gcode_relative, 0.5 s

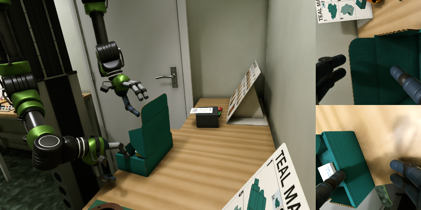R 411 -158 856, 22 50 -84, -26 -79 -55, 69, tips 0 -45 146, 12 41 147, -12 41 146. L 461 -46 1049, 78 -22 -58, -56 16 -81, 68, tips 0 43 145, 12 -42 147, -12 -42 147. Base. Camera 857 -548 1247, -51 80 -31, 86 50 -13

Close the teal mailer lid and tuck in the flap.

T1 G91 G1 X-0.8 Y-0.1 Z-0.8 A0.0 B0.0 C0.0 S54.1
T1 M100 (thumb) 0.0 3.1 0.1
T2 G91 G1 X19.7 Y-0.6 Z-31.9 A-0.4 B-1.0 C0.0 S68.1
